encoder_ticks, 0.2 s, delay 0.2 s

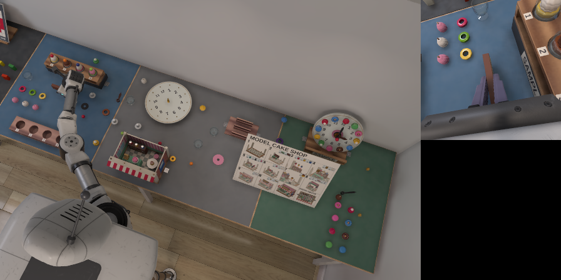R joints -58 87 110 36 -68 -65 102, 769 592 45, 1 59 -81, 100 -1 0, 12. Torso joints 648. Base. Camera 187 -334 1643, 34 9 -94, 34 -94 3
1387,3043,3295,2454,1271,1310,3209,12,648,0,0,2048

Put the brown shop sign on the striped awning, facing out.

1353,3123,3309,2598,1246,1157,3012,8,648,0,0,2048
